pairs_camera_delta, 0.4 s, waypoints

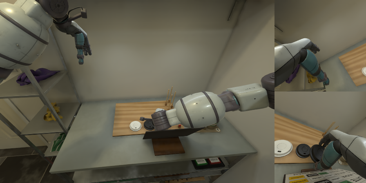R 146 218 763, 5 72 69, 33 -66 67, 84, tips 21 6 154, 34 110 154, 9 110 154. L -277 -186 573, 0 81 58, 12 58 -81, 119, tips 22 14 152, 30 -130 154, 6 -130 154. Base. Camera 746, 0 -81 -58

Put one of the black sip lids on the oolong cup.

R: position x=+149 y=-19 z=+1 rotation rx=-0.1 ry=+1.0 rz=+0.5 grip=-14 thumb thumb_x=+0 thumb_y=+5 thumb_z=+0 index index_x=+0 index_y=-3 index_z=+0 middle middle_x=+0 middle_y=-2 middle_z=+0 | L: position x=+0 y=+0 z=+0 rotation rx=+0.0 ry=+0.0 rz=+0.0 | base forward=+0 left=+0 turn_left=+0.0
